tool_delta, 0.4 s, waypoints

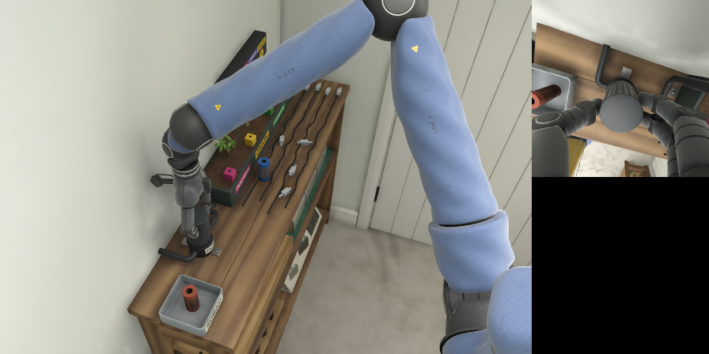R -178 964 753, 1 100 0, 12 0 99, 47, tips 0 -36 176, 15 34 178, -15 34 177. Base. Camera 1081, -1 73 68, 100 1 0

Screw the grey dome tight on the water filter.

R502500500500500588485t500532489i500475493m500476494 B500501500
